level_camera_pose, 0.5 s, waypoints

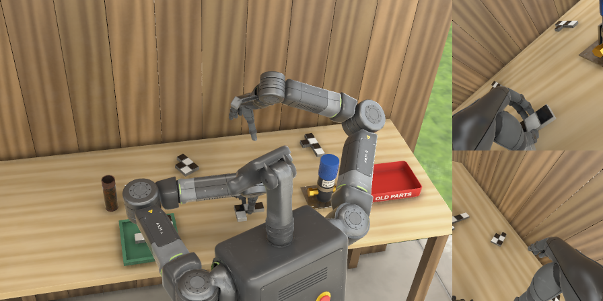R 78 1133 1446, 0 100 0, -52 0 85, 96, tips 15 -12 123, 21 106 124, 4 106 125, -13 107 122, -28 104 102. L 99 1348 1329, 0 100 0, 17 0 -99, 24, tips 16 -26 124, 24 -65 126, 6 -65 125, -10 -42 56, -22 -42 51. Base. Camera 1420, 2 65 76, 100 -2 0
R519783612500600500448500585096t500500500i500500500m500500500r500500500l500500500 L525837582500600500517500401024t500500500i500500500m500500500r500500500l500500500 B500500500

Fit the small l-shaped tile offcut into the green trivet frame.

R519783611500600500448500585096 L525837582500600500516500401010t502482495i499508498m500509497 B531570600
